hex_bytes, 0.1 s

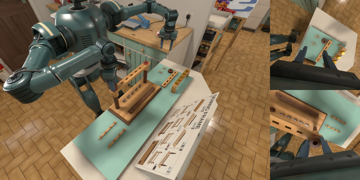R -115 474 468, 0 100 0, -2 0 -100, 36. L 211 498 861, 0 100 0, 91 0 -41, 53. Base. Camera 712, -1 74 68, 100 2 0

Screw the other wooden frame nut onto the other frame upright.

800800800800800800FD27E884F8B68077FF659858800800800
